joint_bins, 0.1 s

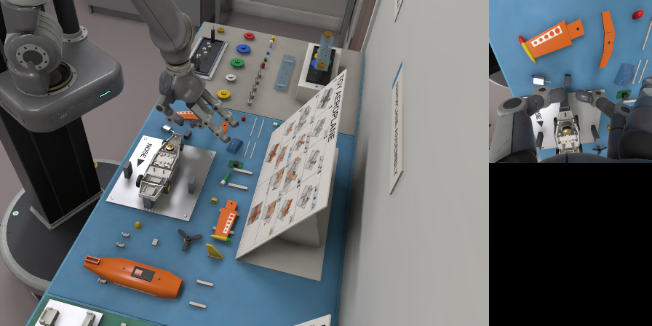R joints -54 7 -19 140 -7 32 5, 356 207 52, 10 3 -99, 92 37 10, 17, tips 0 -21 158, 30 124 157, 0 19 160, -30 123 158. Torso joints 654. Base. Camera 1006 -386 887, -40 53 -75, 75 66 7

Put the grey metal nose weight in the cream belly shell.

128 129 128 128 128 127 128 29 128 128 128 128 128 128 128 128 128 128 128 128 128 128 128 128
